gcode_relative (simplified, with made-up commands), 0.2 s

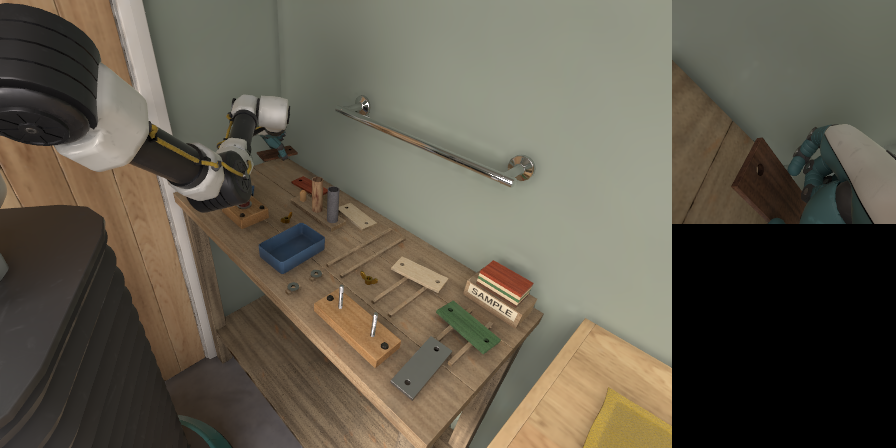R 651 -444 70, 25 -33 -91, 92 39 11, 26, tips 16 19 107, 17 75 108, 6 44 67, -10 42 59, -22 41 54. Base. Camera -395 -380 572, 79 -19 -59, -21 -98 4

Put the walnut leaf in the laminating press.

G91 G1 X-7.0 Y3.6 Z22.2 A3.3 B-4.3 C-4.7 S10.9
M100 (thumb) 0.2 2.2 -0.9
M100 (index) 0.4 -1.9 -0.9
M100 (middle) 0.0 -0.7 -1.3
M100 (little) 0.7 -0.1 -1.0
